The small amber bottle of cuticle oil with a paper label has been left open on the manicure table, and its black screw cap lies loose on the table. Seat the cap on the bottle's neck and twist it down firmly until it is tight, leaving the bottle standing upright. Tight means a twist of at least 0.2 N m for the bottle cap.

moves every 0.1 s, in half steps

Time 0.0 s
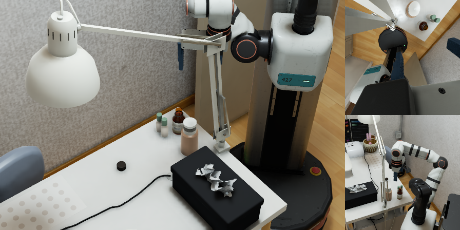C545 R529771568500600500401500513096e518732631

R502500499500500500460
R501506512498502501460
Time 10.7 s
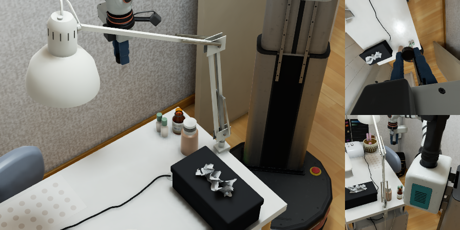C545 R466742544500600500451500587026e495675602

hold
R511510512500496500500
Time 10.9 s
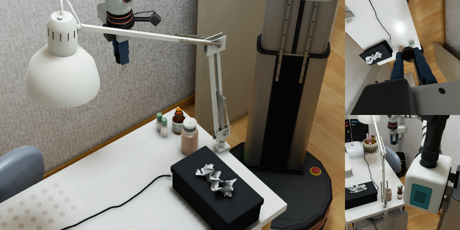C545 R466743544500600500450500587026e495675602

R521526524502492499500
R532544534505488497500
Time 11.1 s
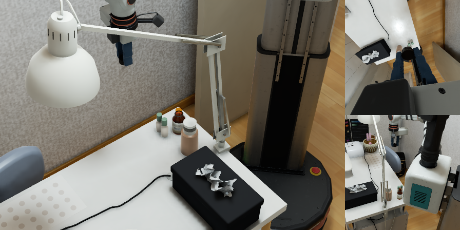C545 R468745546500600501448500585026e494678606

R537558537507486496500
R539568532504486495500
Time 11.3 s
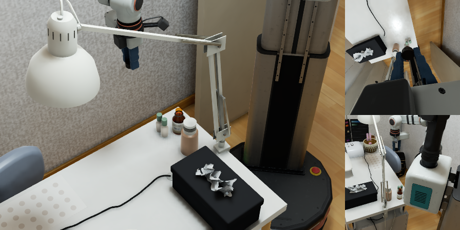C545 R472754551502600503442499582026e492683610

R538576525503486493500
R538580520500486493500
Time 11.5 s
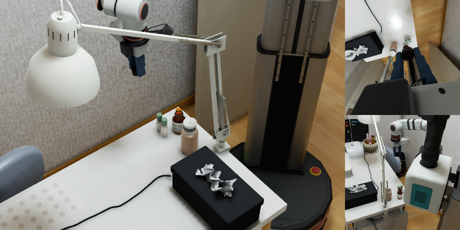C545 R476763554505600504438500578026e491689612

R537580519498488494500
R537580516496490498500
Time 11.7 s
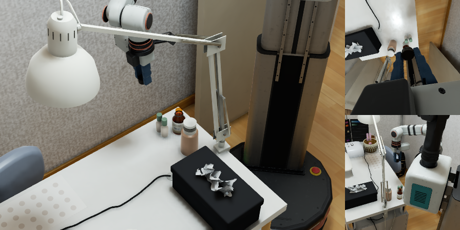C545 R480772556507600503434502576026e490696615

R540580516496492498500
R544576518496494501500
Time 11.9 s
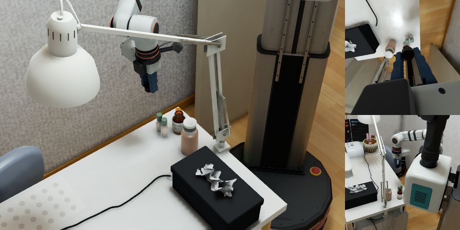C545 R485781557508600501432504574026e491702617

R544574518495494503500
R545572520496494505500
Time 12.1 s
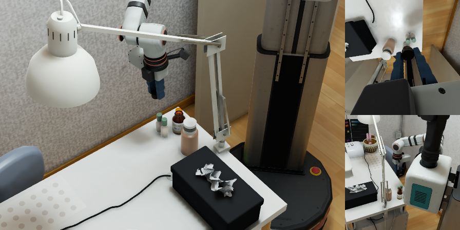C545 R489790560506600500431504572026e491706619

R549570522497494507500
R551566528500488507500
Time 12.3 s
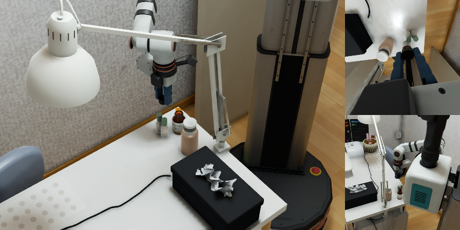C545 R495798562503600499428503570026e493713622

R550558531502480506500
R546544529502476506500
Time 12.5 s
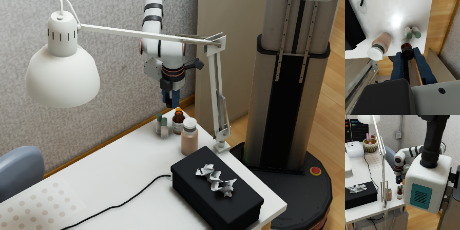C545 R500804566501600500422501563026e495719625

R540532526501476504500
R528522520500480500500
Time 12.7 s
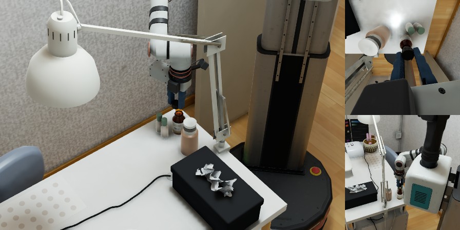C545 R503807568499600500418500558026e497722627

R519512514502484499500
R510506508500480500500
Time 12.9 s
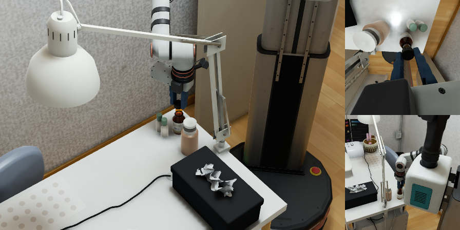C545 R505808570500600500414500551026e497723628

R505502504500478500500
R504498502500486500500
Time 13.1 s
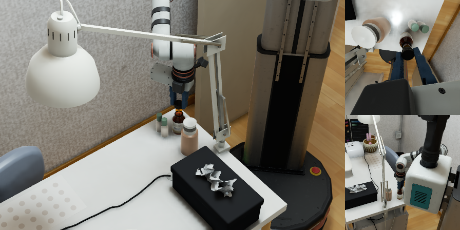C545 R505809570500600500410500543026e497723628

R503498501
hold
hold
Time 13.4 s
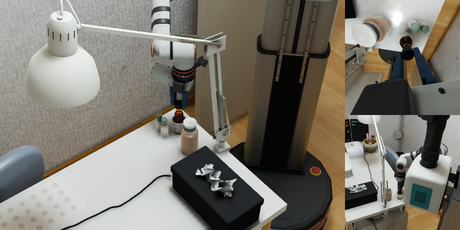C545 R505809570500600500410500543026e497722628

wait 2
R502500496
hold
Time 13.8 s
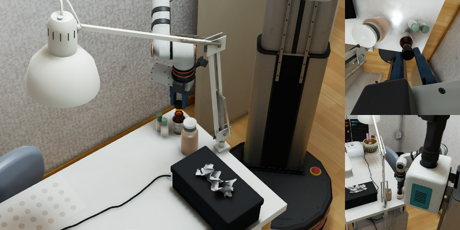C545 R505809570500600500410500543026e497723628

hold
R502500499
hold
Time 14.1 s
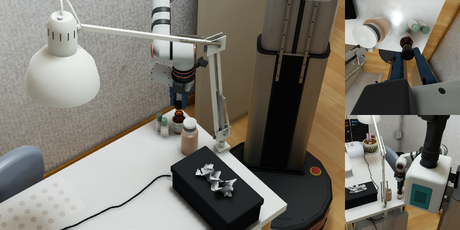C545 R505809570500600500410500543026e498723628

hold
R502502499
R504506499
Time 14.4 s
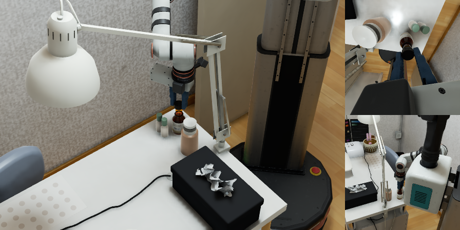C545 R505809570500600500410500543026e498724628

R504512499
R502514499
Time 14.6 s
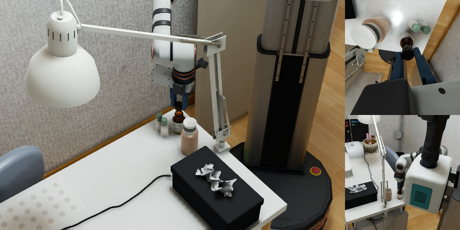C545 R506810570500600500410500543026e499725628

R502516499
R503516501
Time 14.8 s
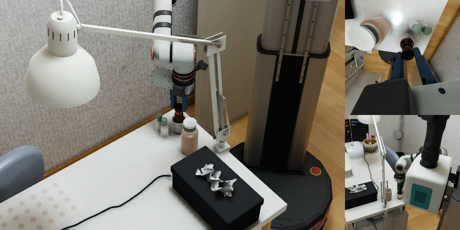C545 R506812570500600500410500543026e500728629

R502514499
R502516499
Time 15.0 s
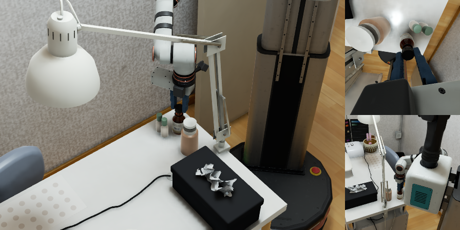C545 R506813570499600500410499543026e501729629

R500520500
R500522500
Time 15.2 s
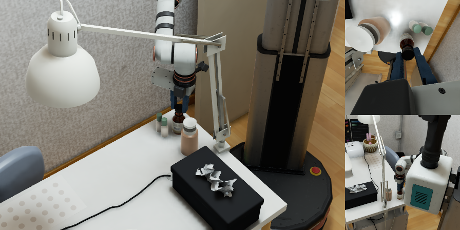C545 R506813570498600500410499543027e501730629

R500522500
hold
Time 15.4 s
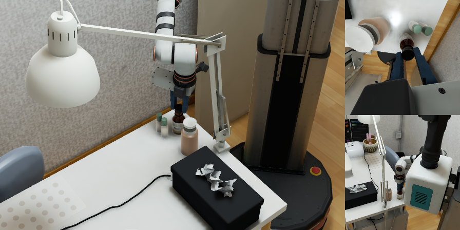C545 R506813570498600500409498542027e501730629

hold
hold
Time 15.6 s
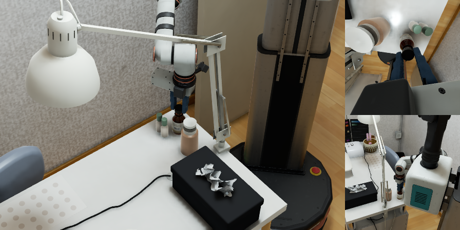C545 R506814570498600500410498543027e501730629

R502510499
R503492501
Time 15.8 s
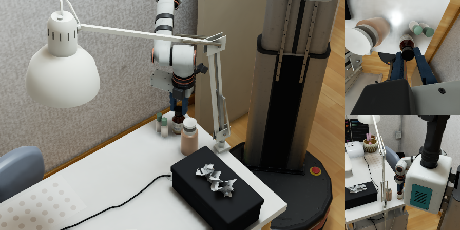C545 R505815570500600499410500543026e502731629

R504486499
R504484499
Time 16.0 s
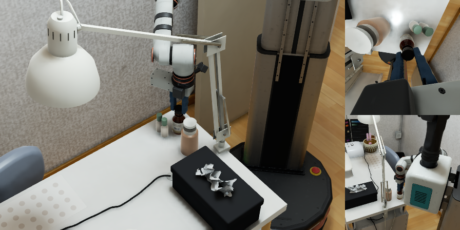C545 R506813570500600500410500543026e501729629

R503488501
R501494502
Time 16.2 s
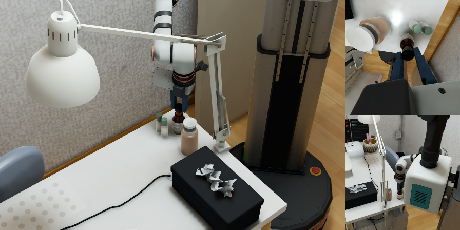C545 R506812570500600500410500543026e500728629

hold
hold
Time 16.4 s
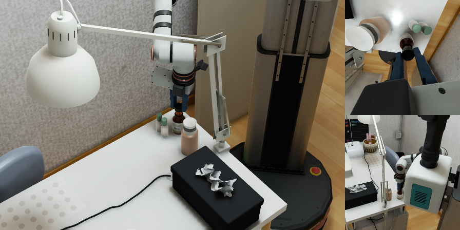C545 R506812570500600500410500543026e500727629

hold
R503502501
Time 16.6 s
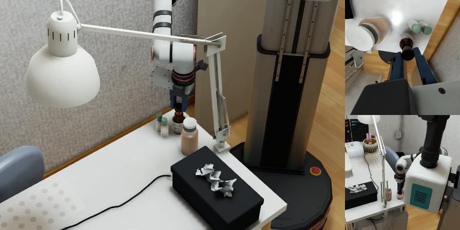C545 R505812570500600500410500543026e500727629

R503504501
R502506499
